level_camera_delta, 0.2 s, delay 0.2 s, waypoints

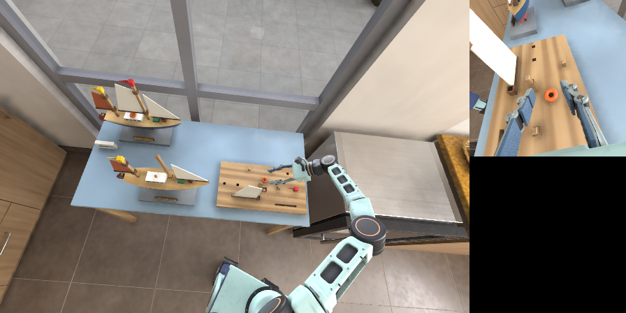R 278 1007 361, -77 64 2, 2 0 100, 54. Base. Camera 1076, 8 91 42, 100 -8 0

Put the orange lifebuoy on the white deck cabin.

R482544500 B500500500
